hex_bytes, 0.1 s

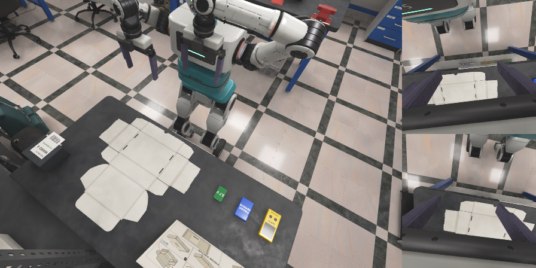R -223 581 671, 0 100 0, 87 0 -50, 128. L 28 511 587, 0 100 0, 87 0 -50, 128. Base. Camera 847, 5 85 52, 100 -6 0

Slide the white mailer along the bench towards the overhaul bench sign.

7627E088E75786A91D5007107998F58548516AB200800800800
